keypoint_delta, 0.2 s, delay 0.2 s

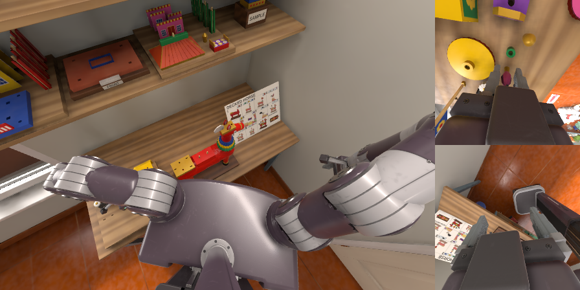R 441 649 182, 1 100 0, -20 0 -98, 94. L -482 987 145, -1 100 1, 51 1 -86, 32. Base. Camera 1048, 0 89 46, 100 0 0

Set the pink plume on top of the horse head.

R500500500500500500500500500 L501500500489500515506500486 B500500500
